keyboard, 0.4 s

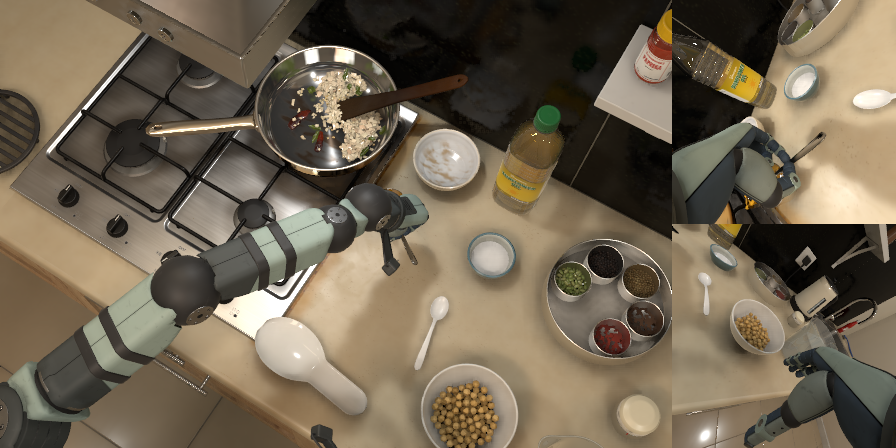R 70 1259 135, 0 100 0, 98 0 22, 81, tips 13 -10 103, 18 89 104, 3 90 105, -11 90 102. L 87 1324 541, -17 99 -2, -85 -15 -51, 0, tips 15 -31 91, 16 -45 92, 5 -38 53, -9 -36 47. Camera 1388, -2 92 39, 100 2 0

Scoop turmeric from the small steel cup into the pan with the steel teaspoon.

L> a13 r61 w13 q1 l1
